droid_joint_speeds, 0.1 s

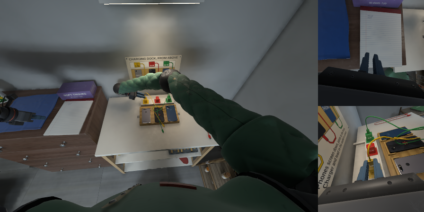R joints 76 -10 -121 46 -111 114 151, 845 54 903, 0 -88 -47, -100 1 0, 15. L joints 40 102 -65 121 -101 36 11, 568 620 1067, 46 -13 -88, -26 -96 1, 13. Torso joints 857. Base. Head -6 50. Camera 139 2 1611, 63 -7 -77, -10 -99 1

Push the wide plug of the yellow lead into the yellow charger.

[0.00, 0.00, 0.00, 0.00, 0.00, 0.00, 0.00, 1.00, 0.00, 0.00, 0.00, 0.00, 0.00, 0.00, 0.00, 0.89, 0.000, 0.000, 0.000, 0.00, 0.00, 0.00]
